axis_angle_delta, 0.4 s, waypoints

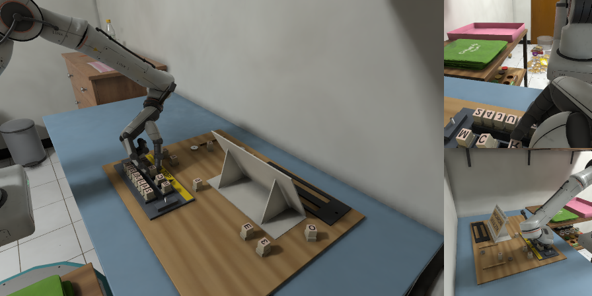R 516 -123 56, 1 -60 -80, -100 -1 0, 6, tips 18 47 177, 23 85 178, 9 63 92, -14 60 82, -31 59 74. Base. Camera 295 -806 511, 51 71 -49, 81 -58 0

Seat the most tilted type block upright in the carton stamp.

position: 0.0 0.0 -0.5; rotation: 0.92 -0.13 0.38 0.2; gripper: 0.0; thumb: 0.1 0.6 -0.2; index: 0.1 -0.5 -0.2; middle: 0.0 0.0 0.0; ring: 0.0 0.0 0.0; little: 0.0 0.0 0.0
base: 0.0 0.0 0.0
